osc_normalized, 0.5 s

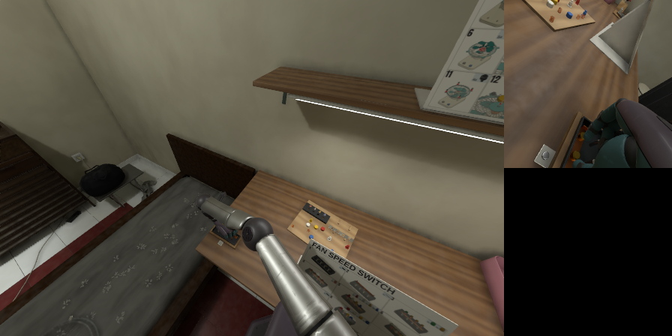R 302 512 40, 0 0 -100, 2 -100 0, 16, tips 15 25 124, 15 68 125, 6 44 74, -10 40 65, -22 40 59. Base. Camera 12 201 895, 62 38 -69, 52 -85 0

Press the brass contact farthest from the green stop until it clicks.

[-0.007, -0.017, -0.079, 0.000, 0.000, 0.000, 0.67, 0.000, 0.000, 0.000, 0.001, 0.006, 0.006, 0.000, 0.000, 0.000, 0.000, 0.000, 0.000, 0.005, -0.005, 0.006, 0.000, 0.000, 0.000]
